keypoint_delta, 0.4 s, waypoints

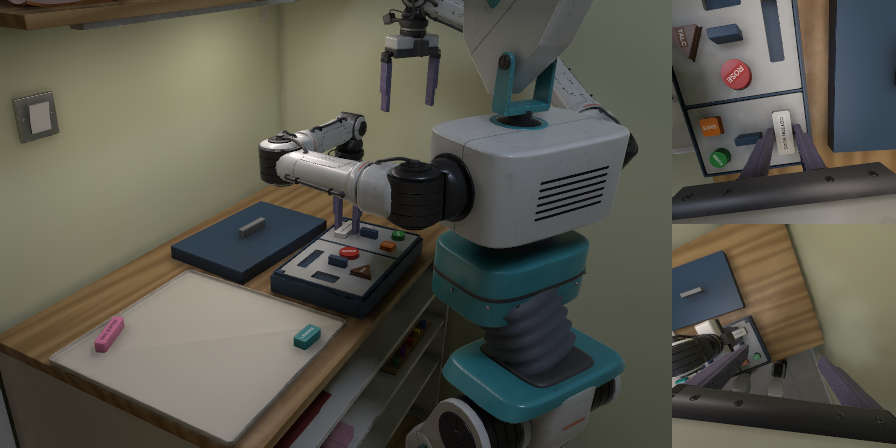R 189 377 1525, 0 100 0, 86 0 52, 128. L 42 659 1391, 0 100 -1, -88 0 47, 37. Base. Camera 1523, 1 42 91, 100 -2 0

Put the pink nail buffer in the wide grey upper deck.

R500500500 L500490500496500501504500497 B500500500
